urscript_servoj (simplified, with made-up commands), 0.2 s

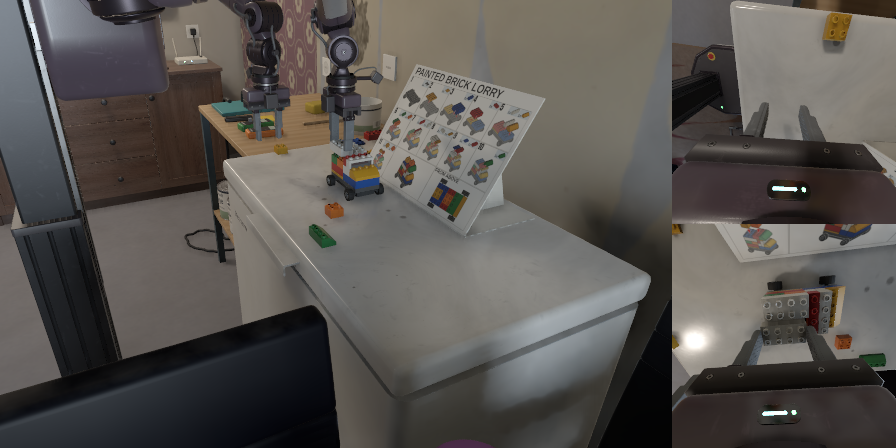R joints 97 5 -115 74 -68 13 -18, 520 0 115, 0 0 -100, -2 -100 0, 62. L joints 99 45 -119 116 -67 -4 68, 402 188 96, -1 0 -100, 100 -1 -1, 43. Torso joints 813. Base. Camera 6 -997 475, 40 79 -46, 89 -45 0
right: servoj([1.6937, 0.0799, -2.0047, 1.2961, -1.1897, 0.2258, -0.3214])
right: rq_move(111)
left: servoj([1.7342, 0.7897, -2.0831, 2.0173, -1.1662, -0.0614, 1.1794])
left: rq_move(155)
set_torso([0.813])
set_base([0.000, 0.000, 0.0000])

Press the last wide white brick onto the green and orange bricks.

right: servoj([1.6879, 0.0837, -2.0098, 1.2918, -1.1834, 0.2223, -0.3284])
right: rq_move(135)
left: servoj([1.7339, 0.7888, -2.0828, 2.0173, -1.1664, -0.0613, 1.1803])
set_base([0.000, 0.000, 0.0001])
